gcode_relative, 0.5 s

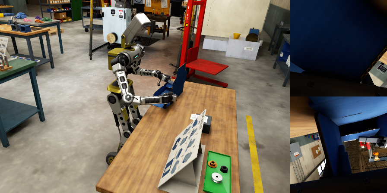R 481 -34 61, 14 96 -25, -99 15 -1, 3. L 433 191 64, 93 -27 -24, 16 90 -40, 46. Base. Camera 766 -1633 887, -29 84 -47, 94 34 4

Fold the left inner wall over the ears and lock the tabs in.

T1 G91 G1 X0.0 Y0.0 Z0.0 A0.0 B0.0 C0.0 S0.0
T2 G91 G1 X-2.8 Y4.7 Z-12.2 A15.3 B10.3 C-2.2 S40.0
